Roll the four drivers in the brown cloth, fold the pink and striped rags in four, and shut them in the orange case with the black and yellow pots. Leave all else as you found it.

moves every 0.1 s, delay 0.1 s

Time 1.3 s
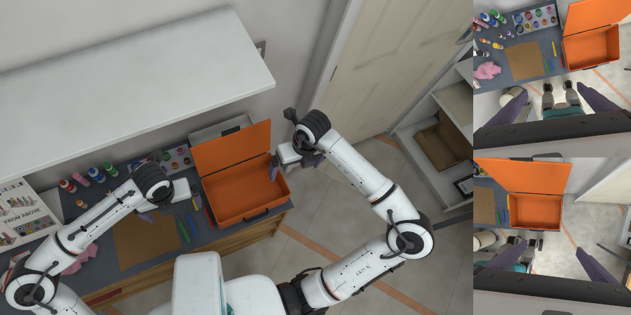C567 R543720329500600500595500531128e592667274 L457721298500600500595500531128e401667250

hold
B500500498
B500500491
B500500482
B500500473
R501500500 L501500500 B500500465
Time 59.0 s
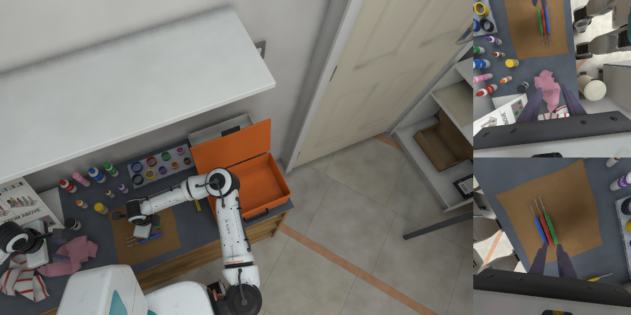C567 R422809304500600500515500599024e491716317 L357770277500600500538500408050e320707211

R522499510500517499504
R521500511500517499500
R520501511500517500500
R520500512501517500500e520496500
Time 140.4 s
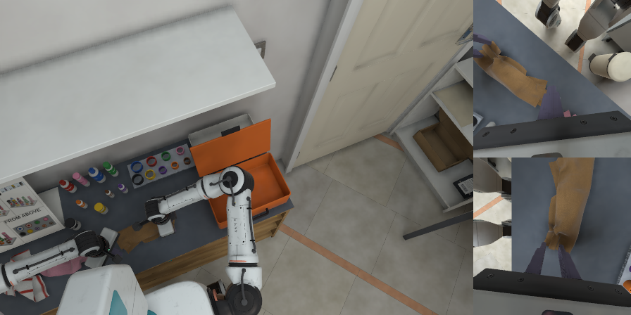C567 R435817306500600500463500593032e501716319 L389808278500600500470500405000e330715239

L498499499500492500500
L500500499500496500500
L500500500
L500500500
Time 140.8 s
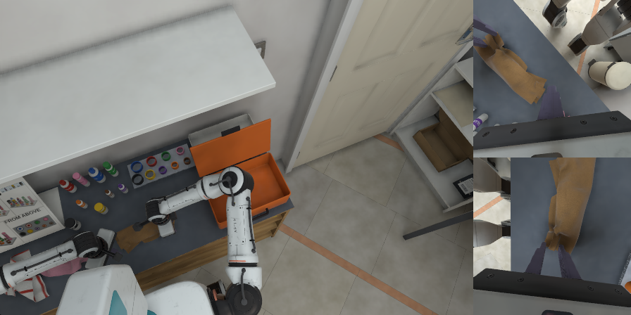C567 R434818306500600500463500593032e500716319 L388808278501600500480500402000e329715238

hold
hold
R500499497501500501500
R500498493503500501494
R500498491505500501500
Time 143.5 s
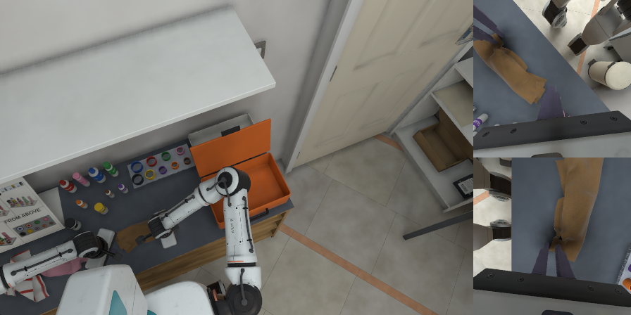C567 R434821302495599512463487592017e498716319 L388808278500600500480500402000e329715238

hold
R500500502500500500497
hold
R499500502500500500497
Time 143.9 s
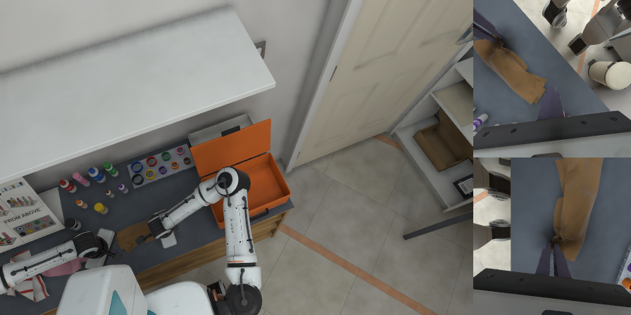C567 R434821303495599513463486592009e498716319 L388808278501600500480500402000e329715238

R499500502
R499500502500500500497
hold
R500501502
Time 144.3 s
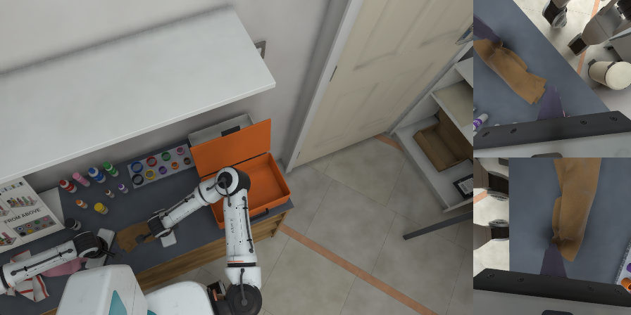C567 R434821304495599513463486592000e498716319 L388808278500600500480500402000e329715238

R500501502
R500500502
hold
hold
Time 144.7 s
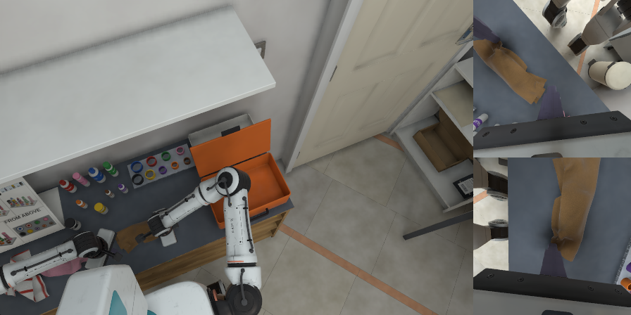C567 R434821304495599513463486592000e498716319 L388808278500600500480500402000e329715238

hold
R500501498499500500500
R501501496498500499500
R502501494498500499500
R502501492498500499500
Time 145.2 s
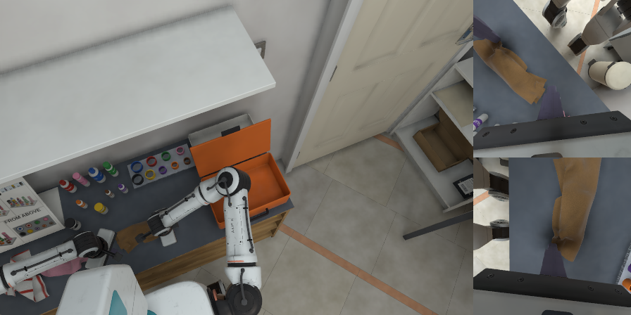C567 R434821303496599511463488592000e498716319 L388808278500600500480500402000e329715238

R502501492
R502501492499500500500
R503500492498500500500
R503500492498500499500
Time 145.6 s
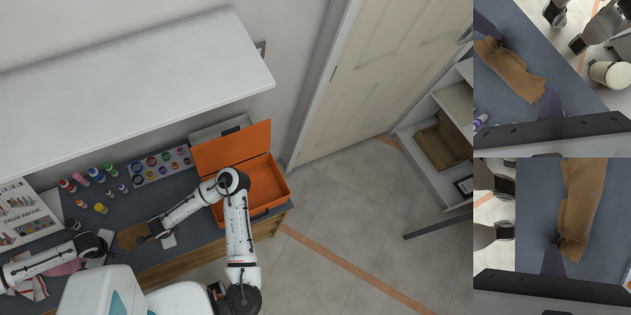C567 R435821300496599509463490593000e498717319 L388808278501600500480500402000e329715238

R502500493499500499500
R502500493499500499500
R502500494499500500500
R502500496499500500500
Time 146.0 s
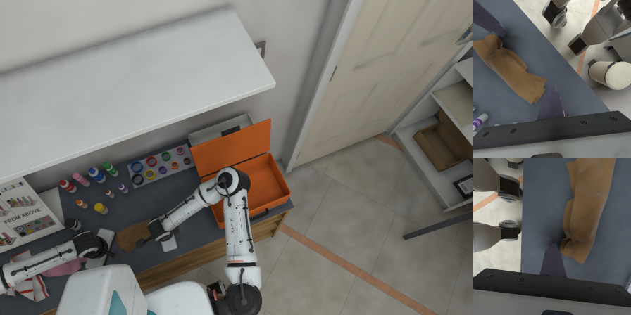C567 R437821297497600507463492593000e498717319 L388808278501600500480500402000e329715238

R501500498
hold
hold
R500500500499500500500 L502500501500496500500
L503501502499492500500
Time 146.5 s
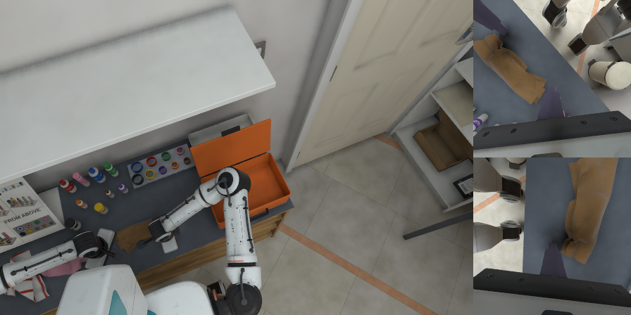C567 R437821296497600507463493593000e498717319 L388808278501600500480500402000e329715238

R501499500499500500500 L504502503499488500500
R501498500498500499500 L505504503500485500500
R501497501498500499500e501494500 L506505503500484500500
R501496501498500499500 L506506503499484500500
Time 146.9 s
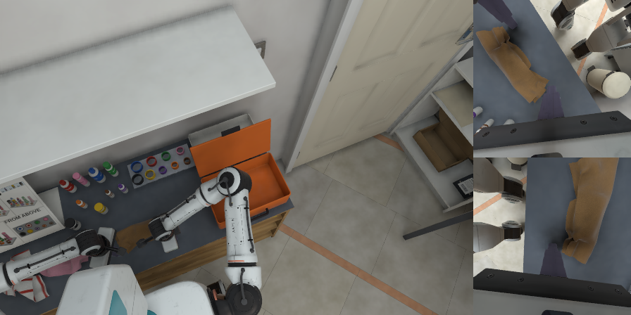C567 R437821296498600504463495593000e499717319 L390809279501600499497499400000e330716240

R502495501 L505506504499484500500
R502494501498500499500 L505507504500484500500
R502493501 L505508503500484500500
R502493501498500499510 L505509503500485500500
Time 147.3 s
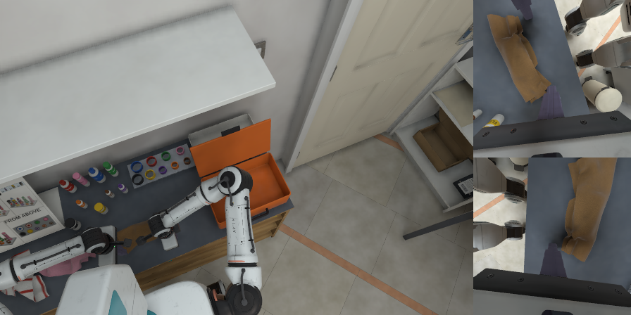C567 R438819296499600502463498593000e500715319 L392812280501600498521498402000e332718243

R502491502499500500507 L505510503500489500500e506503507
R502488504499500500512 L505511503499494500500
R503485504 L503512503
R502485503 L503514502
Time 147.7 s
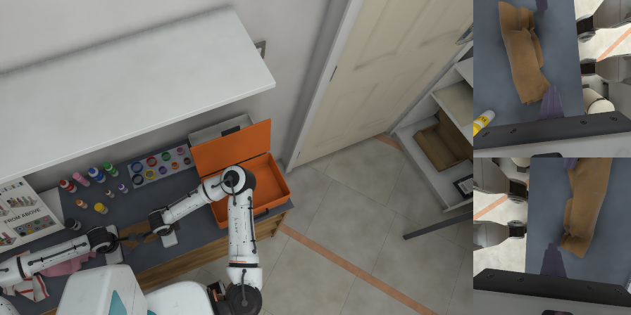C567 R439815297500600500463500593001e502713319 L394816282501600498537498407000e335720246

R501488502 L502512501
R500493501 L501509500
R500496500 L500505500
L500503500500500499500
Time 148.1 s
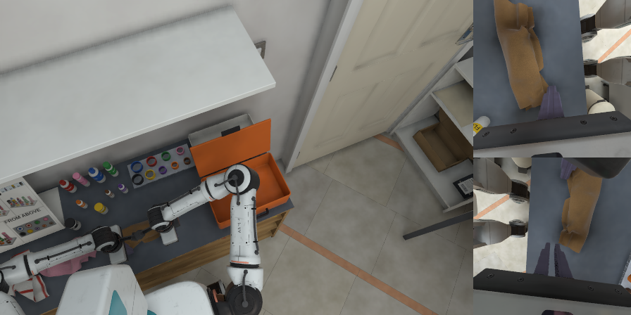C567 R439810298500600500463500593012e504710318 L395821282501600497537497407000e336724247

hold
hold
L500502498
L501502496
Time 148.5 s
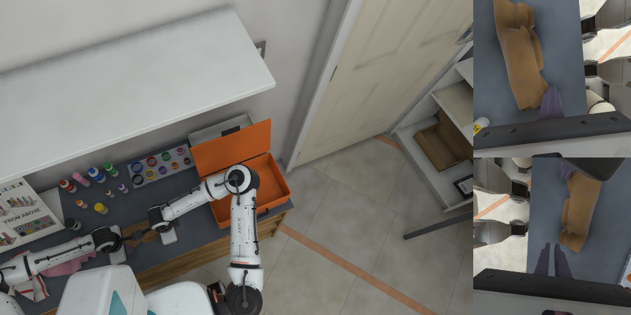C567 R439809298500600500463500593012e505710318 L395821282502600498537497407000e336724247

L502502494
L502502492
L503502491
L503502490
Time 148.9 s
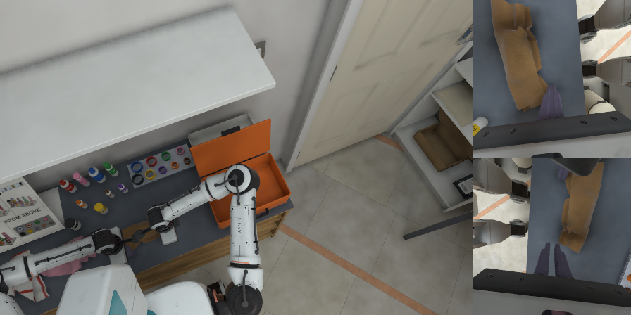C567 R439809298500600500463500593012e505710318 L396821281502600498537498407000e335724247

L503502490
L502502490
L502502490
L502502490
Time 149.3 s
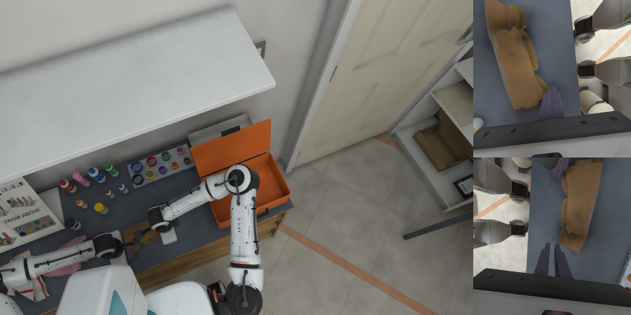C567 R439809298500600500463500593012e505710318 L397821278502600498537498407000e335724246

L502502492
L502502493
hold
hold
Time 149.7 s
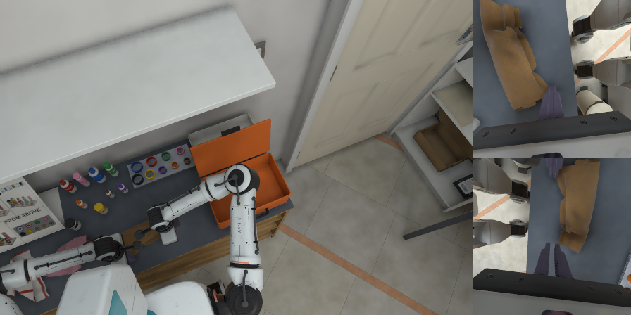C567 R439809298500600500463500593012e505710318 L398821276502600498537498407000e335724246

hold
L500499498
L500496499499500500510
L499494502500500500509
L498494505501500501519
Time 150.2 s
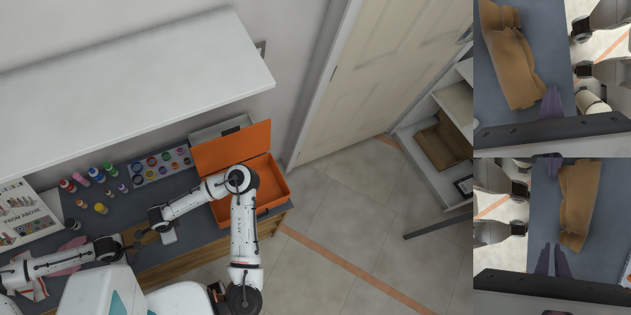C567 R439809298500600500463500593012e505710318 L398821275502600498537497407000e335724246

L495496508
L493497510501500500520
L493498510501500500500
L495500508
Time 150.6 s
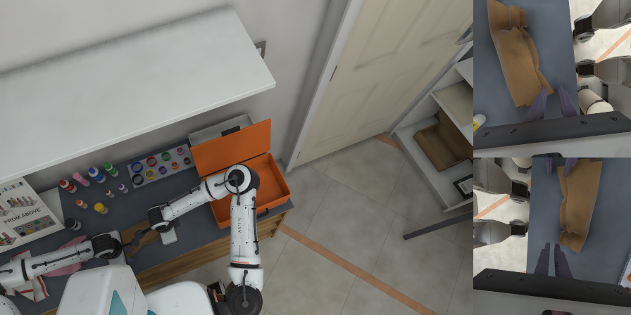C567 R439809298500600500463500593012e505710318 L396819278501600499537499407030e334723245

L498502505
L500503501e501499502
Le502498501
L500501500
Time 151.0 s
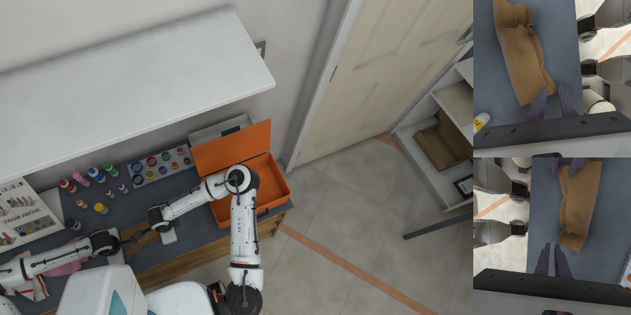C567 R439809298500600500463500593012e505710318 L394819280501600499537499407030e334723245

hold
hold
L500503500
L500505500
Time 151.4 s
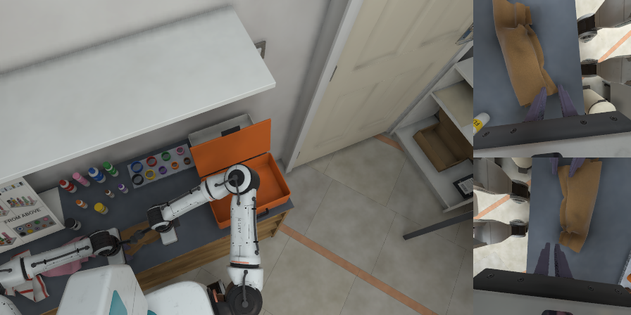C567 R439809298500600500463500593012e505710318 L394819280501600500537499407030e335722246

L500506500
L500505500
hold
hold
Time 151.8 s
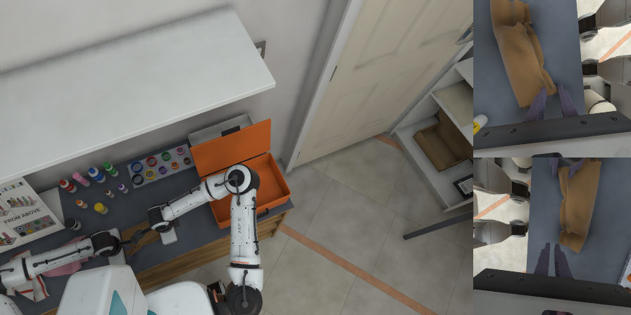C567 R439809298500600500463500593012e505710318 L394821280501600500537499407030e335723246

hold
L500502500500500500495
hold
hold
hold
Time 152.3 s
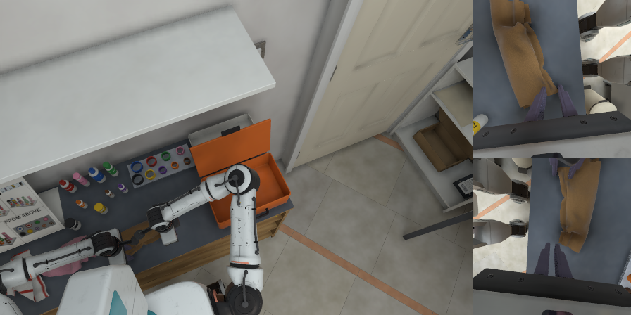C567 R439809298500600500463500593012e505710318 L394821280500600500537500407030e335723246

hold
L500502499
L500502499500500500495
L500502500
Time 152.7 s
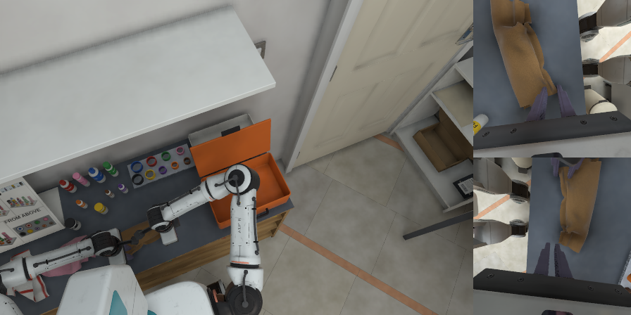C567 R439809298500600500463500593012e505710318 L394821281500600500537500407025e335723246

L499502500499500499494
L499502501
L499502501500500500495
L499502502
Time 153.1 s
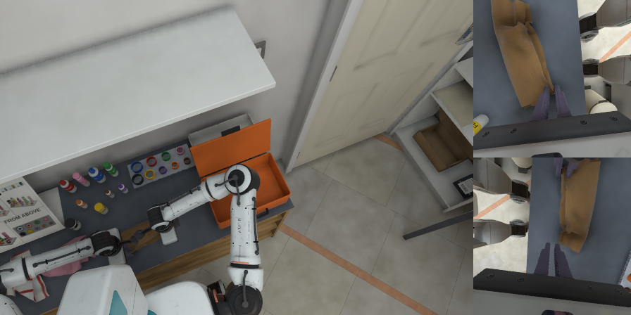C567 R439809298500600500463500593012e505710318 L394821281501600500537500407015e335724246

L499502501500500500497
L499502502
L499502502500500500497
hold
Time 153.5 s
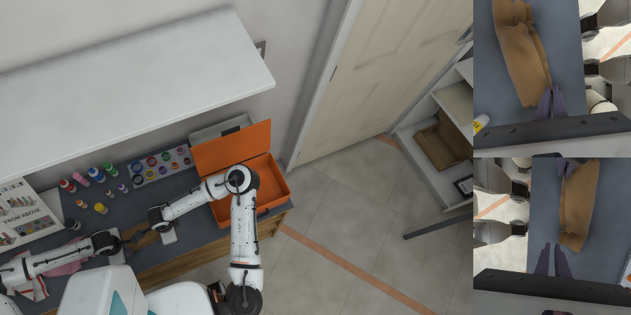C567 R439809298500600500463500593012e505710318 L394821281500600500537500407007e335724246

L499502502
L499502503
hold
hold
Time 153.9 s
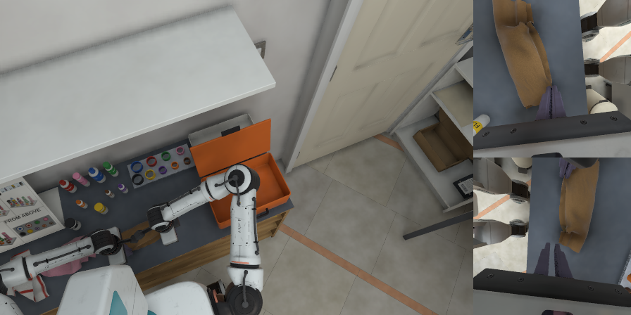C567 R439809298500600500463500593012e505710318 L394821282500600500537500407003e335724246

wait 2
L498499503
L498494504
L498489503
L498486503
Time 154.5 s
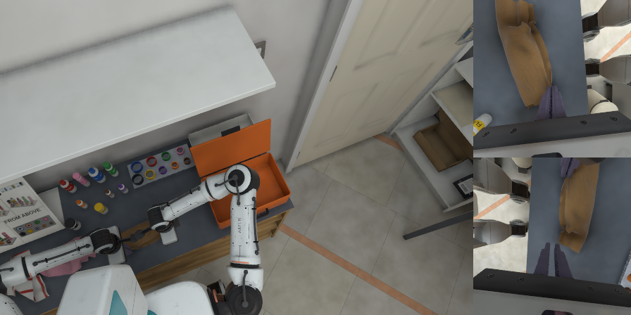C567 R439809298500600500463500593012e505710318 L393820283500600500537500407003e335723246

L498486504
L498486505
L498486506
L497486506
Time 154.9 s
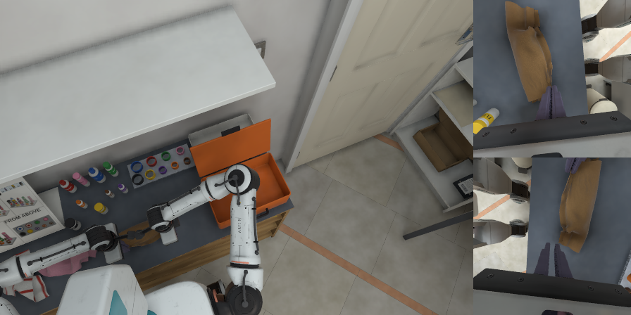C567 R439809298500600500463500593012e505710318 L393814284500600500537500407003e334720245

L496486507
L496487509e501490500
L496489510
L496490510
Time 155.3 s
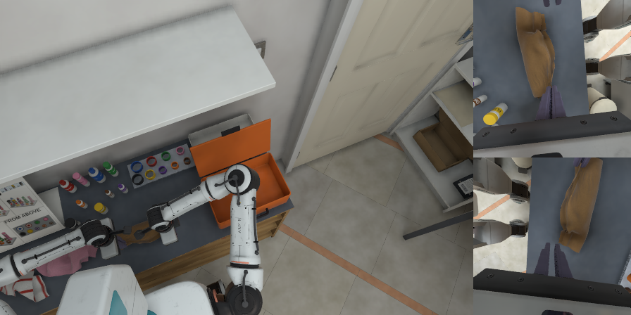C567 R439809298500600500463500593012e505710318 L391808288500600500537500407003e334717245

L496491510499500500500
L496492510498500499500
L495493511498500499500
L494494512
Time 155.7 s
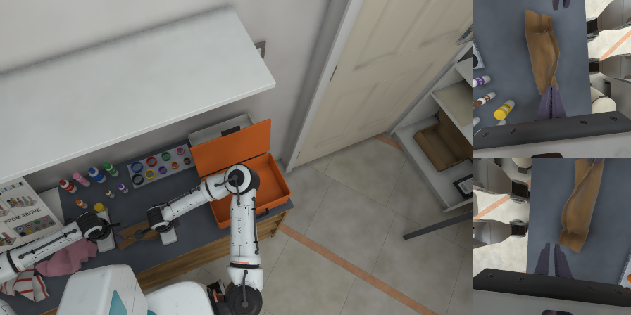C567 R439809298500600500463500593012e505710318 L389804292501600499537498407003e335715245

L495495513499500500500
L495495513498500499500
L495497510
L496499507
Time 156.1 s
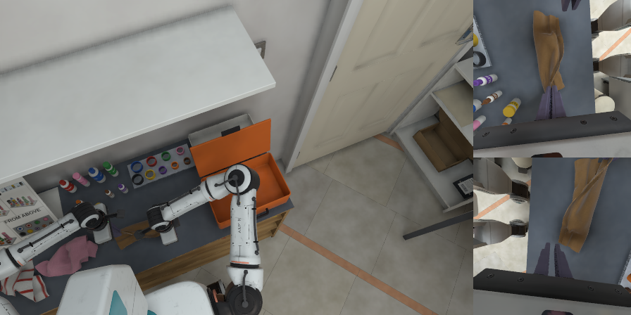C567 R439809298500600500463500593012e505710318 L387802297502600496537495407003e336715247

L498500504500500500500
hold
hold
hold
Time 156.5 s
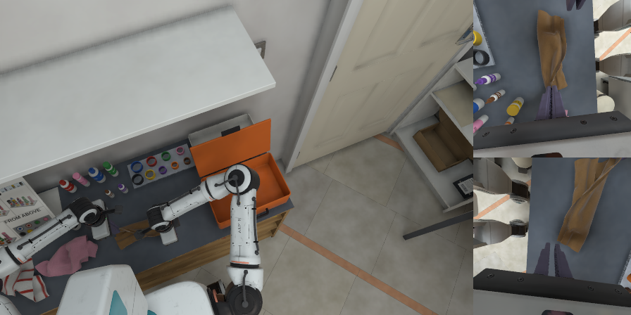C567 R439809298500600500463500593012e505710318 L386801299503600495537495407003e336715247

R496504501500500500497
R493509502500500500496
R491513502499500499500 L500500500
R490515502499500500497
R491514501499500500500
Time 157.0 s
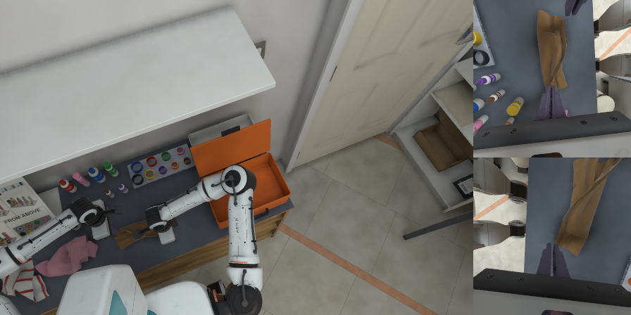C567 R437813299501600499463501593006e501713318 L386801299502600496537495407003e336715247

R495513500e491506500
R497512500
R498511501499500500500
R499509501
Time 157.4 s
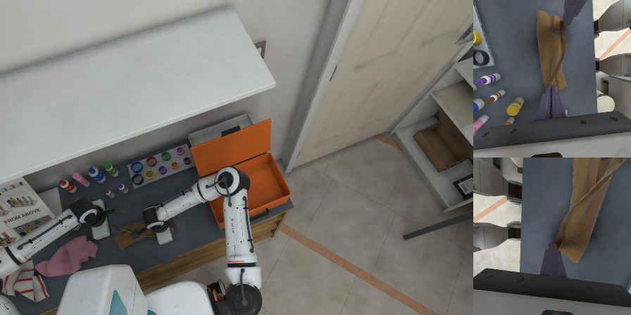C567 R434818299501600498463502593000e497716318 L386801299502600496537495407003e336715247

R500506500
R500504500
R500503500
hold
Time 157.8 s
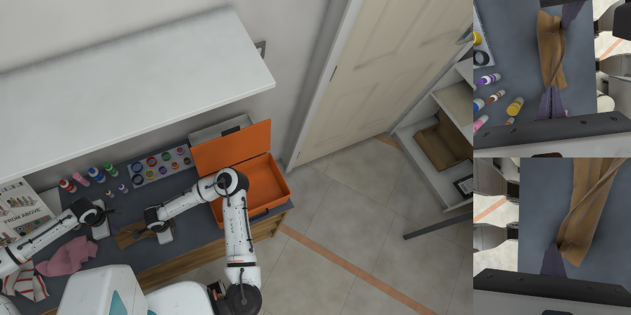C567 R434821299501600497463503593000e497718319 L386801299503600496537495407003e336715247

hold
R501502498
R501502496
R502502493
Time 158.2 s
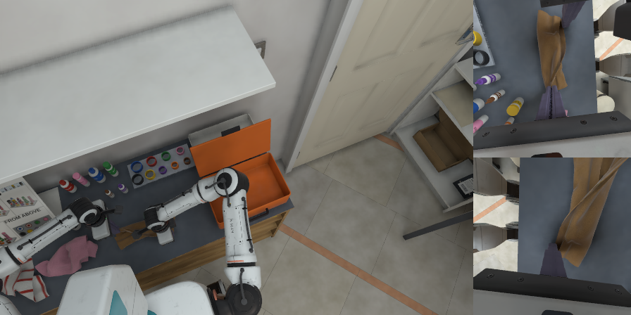C567 R434821299501600498463502593000e497718319 L386801299503600496537495407003e336715247

R503502490
R504502489
R504502489
R504502489
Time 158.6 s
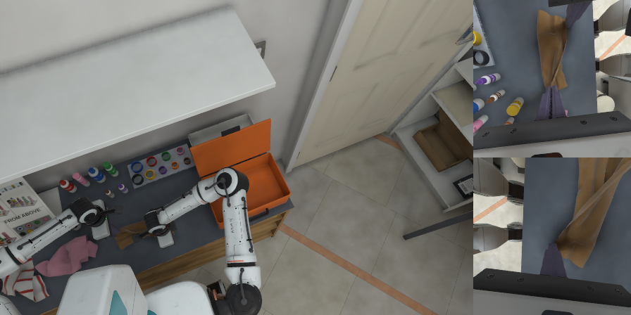C567 R435821296501600498463502593000e497718319 L386801299503600496537495407003e336715247

R505502488
R505502489
R504502490
R503502491
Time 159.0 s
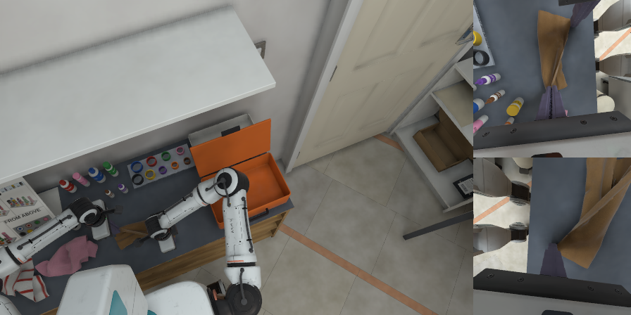C567 R436821292500600498463502593000e497718319 L386801299503600496537495407003e336715247

R503502493
hold
R502502497
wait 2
R501499498
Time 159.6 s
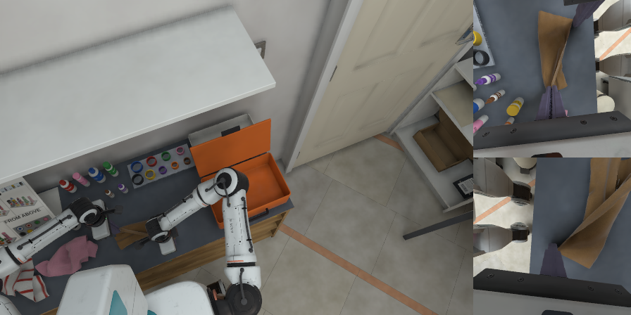C567 R437821291501600498463502593000e497718319 L386801299503600496537495407003e336715247

R501496499500500500509e498494499
R499494503
R498493505501500500518
R497495509
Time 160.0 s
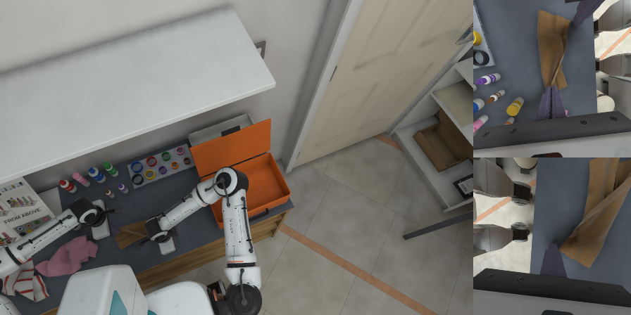C567 R436820291501600498463502593000e497716318 L386801299503600496537495407003e336715247

R495496511501500500529
R495497511
R496499509
R498501505501500501500
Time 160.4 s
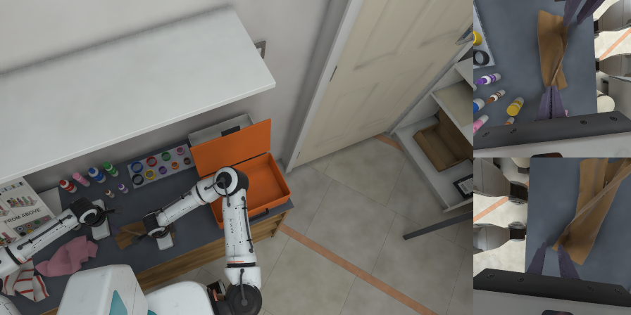C567 R435818296501600499463501593029e497715318 L386801299503600496537495407003e336715247

R499503501
R500502500
hold
hold
R500500506500500500496
